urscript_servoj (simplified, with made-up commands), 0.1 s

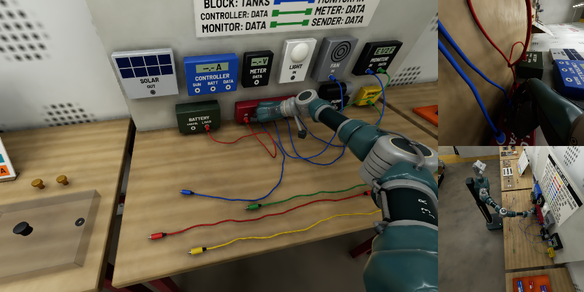R joints 73 49 -80 50 138 -48 -134, 738 -322 34, 75 2 -67, -2 100 0, 2, tips 20 34 106, 18 57 108, 6 45 62, -10 43 55, -22 42 51. Torso joints 659. Base. Head -12 45. Camera 130 -22 523, 69 -15 -71, -21 -98 0
servoj([1.2700, 0.8536, -1.3955, 0.8699, 2.4135, -0.8353, -2.3423])
rq_move(249)
set_thumb([0.020, 0.034, 0.106])
set_index([0.018, 0.057, 0.108])
set_middle([0.006, 0.045, 0.062])
set_ring([-0.010, 0.043, 0.055])
set_little([-0.022, 0.042, 0.051])
set_torso([0.659])
set_base([0.000, 0.000, 0.0000])
set_head([-0.2098, 0.7841])

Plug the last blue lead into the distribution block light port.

servoj([1.2722, 0.8308, -1.3905, 0.8311, 2.4153, -0.8459, -2.3546])
rq_move(255)
set_thumb([0.020, 0.053, 0.095])
set_index([0.022, 0.040, 0.096])
set_ring([-0.010, 0.043, 0.056])
set_little([-0.021, 0.041, 0.051])
